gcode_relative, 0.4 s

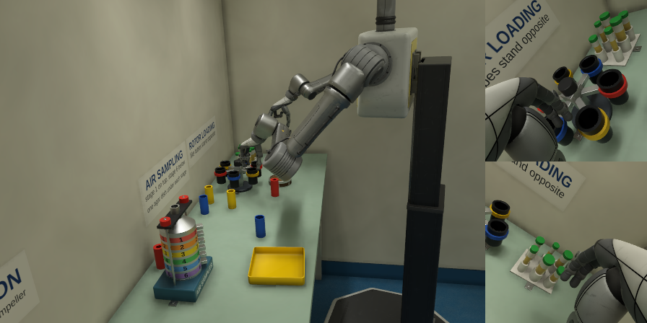R 598 -350 1052, -1 0 -100, 99 15 -1, 64, tips 12 11 134, 26 91 136, 7 91 136, -11 43 71. L 588 20 970, 2 -1 -100, -94 35 -2, 59, tips 12 -13 134, 26 -87 136, 7 -89 136, -11 -44 71. Base. Camera -153 1537 1589, 43 -84 -33, -90 -44 -8

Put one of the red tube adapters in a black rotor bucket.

T1 G91 G1 X0.1 Y-0.3 Z-0.2 A0.0 B0.0 C0.0 S63.5
T2 G91 G1 X-67.8 Y-25.4 Z-21.5 A0.3 B0.0 C-7.0 S59.2
